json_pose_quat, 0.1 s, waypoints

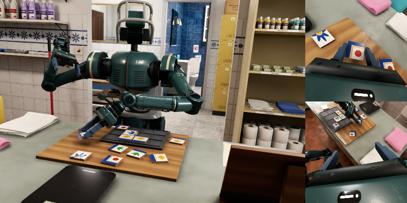R 302 -255 251, 57 54 -62, 80 -52 29, 110. L 580 -12 59, 49 -64 -59, -79 -61 0, 54. Base. Camera 1425 441 413, -95 -22 -23, -23 97 5
{"right": {"position": [0.302, -0.255, 0.251], "rotation": [0.080, -0.759, -0.485, -0.428], "gripper": 0.110}, "left": {"position": [0.580, -0.012, 0.059], "rotation": [0.200, 0.802, -0.392, 0.404], "gripper": 0.054}, "base": [0.000, 0.000, 0.000]}

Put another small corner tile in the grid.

{"left": {"position": [0.557, 0.064, 0.070], "rotation": [0.154, 0.852, -0.275, 0.418], "gripper": 0.047}}
